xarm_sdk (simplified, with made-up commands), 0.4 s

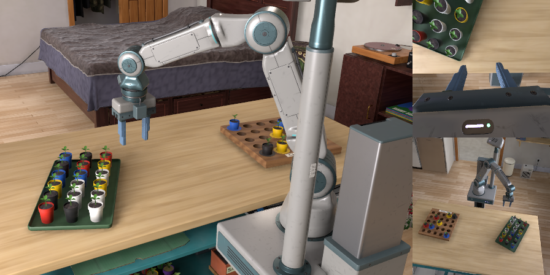R 395 367 237, 8 0 -100, 12 -99 0, 58. Base. Camera -780 771 779, 81 -44 -40, -46 -89 3
arm.set_servo_cartesian([394.5, 366.9, 237.1, 179.7, -4.5, 7.2])
arm.set_gripper_position(446)
base.move(0.0, 0.0, 0.0)

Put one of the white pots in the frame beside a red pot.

arm.set_servo_cartesian([475.5, 387.9, 177.1, 180.3, -9.2, 13.5])
